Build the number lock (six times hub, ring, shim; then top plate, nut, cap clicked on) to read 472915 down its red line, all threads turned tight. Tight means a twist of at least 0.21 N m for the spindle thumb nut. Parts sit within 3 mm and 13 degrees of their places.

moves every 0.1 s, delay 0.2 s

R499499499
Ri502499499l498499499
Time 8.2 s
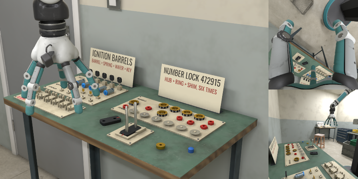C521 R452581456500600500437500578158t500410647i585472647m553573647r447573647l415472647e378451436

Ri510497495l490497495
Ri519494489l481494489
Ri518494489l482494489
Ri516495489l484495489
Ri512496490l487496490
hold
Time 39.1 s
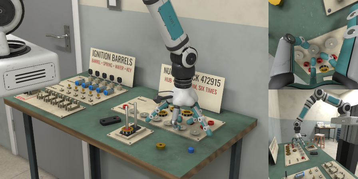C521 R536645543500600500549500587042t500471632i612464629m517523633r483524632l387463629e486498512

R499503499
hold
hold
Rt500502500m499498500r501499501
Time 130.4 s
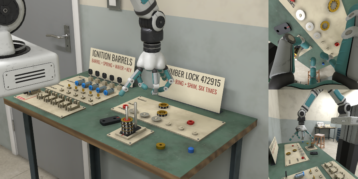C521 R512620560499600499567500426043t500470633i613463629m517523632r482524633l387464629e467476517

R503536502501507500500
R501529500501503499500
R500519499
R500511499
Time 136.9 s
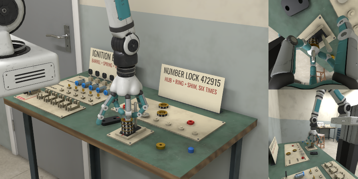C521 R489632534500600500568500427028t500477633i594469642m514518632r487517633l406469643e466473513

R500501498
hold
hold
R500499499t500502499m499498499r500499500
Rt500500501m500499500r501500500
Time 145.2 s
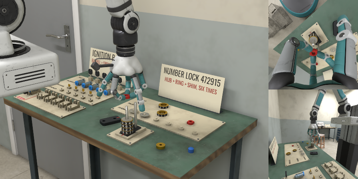C521 R489614534500600500566500575018t500484632i596469642m511514633r490514632l407469643e456460505

R500516499501501500500
R499514498
R500512498
R500512499
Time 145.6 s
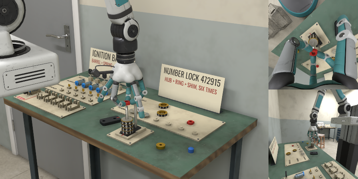C521 R489622534500600500568500573018t500484632i596469642m511514633r490514632l407469643e460465509

R500514499t500503500m497496497
R500515499
R499515498
R500513499
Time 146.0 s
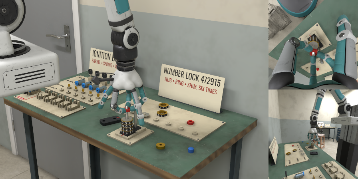C521 R489628534500600500568500573018t500483633i596469642m510514632r490514632l407469643e464470512

R500509499
Rt500503497r501498499
R500501498
hold
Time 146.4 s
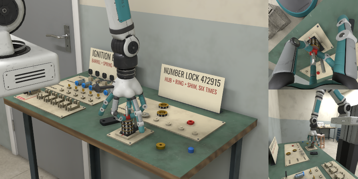C521 R489633534500600500568500573018t500484633i596469642m510514632r490514632l407469643e466473514

R500500499
Rt500502499m498497498
Rt500501500m499499500r500499500
R499499499t500499500m500501500r500501500
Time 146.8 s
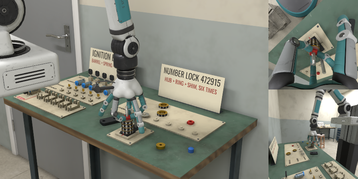C521 R489633534500600500568500573018t500483632i596469642m510514632r490513632l407469643e466473514

Rm501501500
R500498498t500499500r500501500
R500497498t500499500m501501500r499501500
R500496499t500497500m502503500r498503500
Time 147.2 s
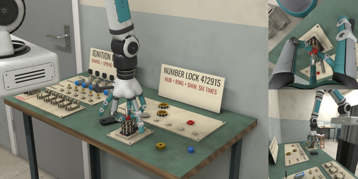C521 R489633534500600500568500573020t500482633i596469642m511515633r489514633l407469643e466473514

R500492499t500494500i506498496m503504500r497504500l494498496
R500485499t500495500i511496492l487496492
R499475498t500497500i511496492m501502500l487496491
R500468499500501500500i511497492l488496491
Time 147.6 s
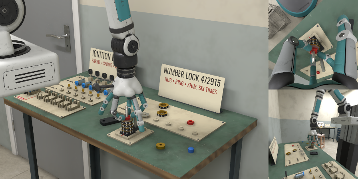C521 R489631534500600500568500573026t500479633i597469642m512517632r488516632l406469643e465472513

R502468501500504500500t500496500i508498493m502503500r497504500
R505473505500508500500t500493500m504506500r496506500l496499497
R510484512500516501500t500493500i503499497m505506500r495507500l496499497
R515494519500524501500l496499497
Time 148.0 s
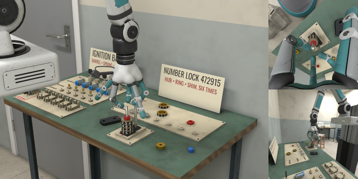C521 R490618535501600500571499570034t500475633i610465632m514520633r485520633l393465634e457462506

R519499525500532500500t500498500m502502500l496499496
R523499529500539500500
R524499531500542500500
R525499532500543500500
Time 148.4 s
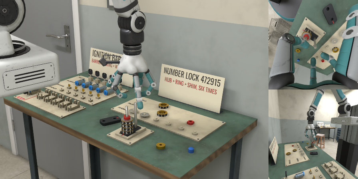C521 R497615544500600500593500536047t500469633i612464630m518525633r481526633l389464631e459465510

R525499532501543499500
R525500532501543499500
R525502532501543500500
R525506531501542500500
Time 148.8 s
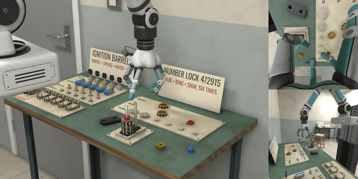C521 R507615557500600500598500480047t500469633i612464630m519525633r481526633l388463629e462471515

R523519528501539500500
R519532524500533499500
R513540517500523499500
R508542510501514499500
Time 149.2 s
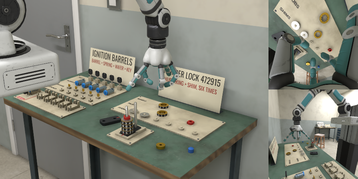C521 R519621572500600500563500422047t500469633i612464630m519525633r481526633l388463629e470487524

R504537503501507500500
R501530500501503500500
R500520499
R500512499
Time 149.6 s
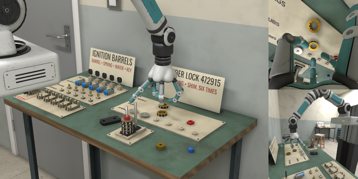C521 R522637577500600499547500412047t500469633i612464630m519525633r481526633l388463629e473499528

R500504499
hold
hold
hold
